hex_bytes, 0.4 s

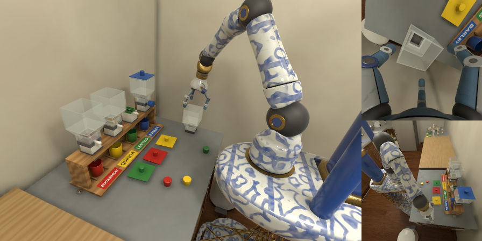R 104 427 916, -13 99 4, -93 -14 35, 114, tips 0 -65 147, 56 32 146, -56 32 146. Base. Camera 609, 4 51 86, 100 -7 0

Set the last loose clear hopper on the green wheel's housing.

7FB7C99C0800800800324800800800800800800800800800800800800
